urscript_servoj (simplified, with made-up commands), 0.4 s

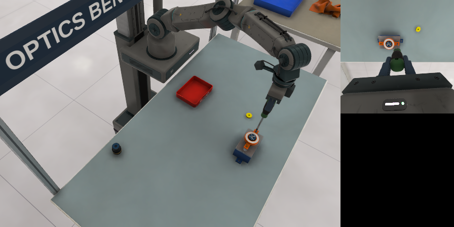R joints 0 56 -56 42 44 97 -38, 691 -192 273, 0 2 -100, -9 100 2, 31. Torso joints 538. Base. Camera 733 -903 1013, -33 50 -80, 81 58 2
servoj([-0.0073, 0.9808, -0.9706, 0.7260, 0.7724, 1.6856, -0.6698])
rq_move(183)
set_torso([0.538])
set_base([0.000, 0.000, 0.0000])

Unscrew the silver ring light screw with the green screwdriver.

servoj([-0.0287, 1.0126, -1.0867, 0.7199, 0.8688, 1.7200, 0.2008])
rq_move(205)
set_torso([0.537])
set_base([0.000, 0.000, 0.0003])
